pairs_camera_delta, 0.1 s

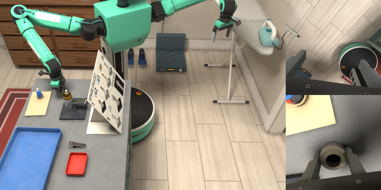R -517 -18 1675, -1 71 71, 0 -71 71, 50. L 489 -362 1684, -1 71 70, -87 35 -36, 110. Base. Camera 1187, 1 -71 -70

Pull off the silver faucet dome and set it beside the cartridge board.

R: position x=+0 y=+1 z=+1 rotation rx=-0.1 ry=+0.0 rz=+0.0 grip=+13 | L: position x=+0 y=+0 z=-1 | base forward=+0 left=+0 turn_left=+0.0
